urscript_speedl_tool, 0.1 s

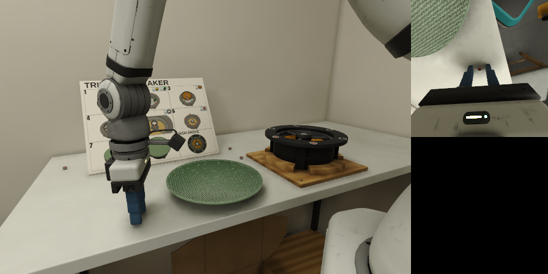R -140 260 384, 0 100 0, 7 0 -100, 29. Camera 276, -1 27 96, 100 2 0

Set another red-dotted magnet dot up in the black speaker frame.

speedl(in_tool([-0.002, -0.001, 0.004, 0.00, 0.00, 0.00]), a=5)
rq_move(255)
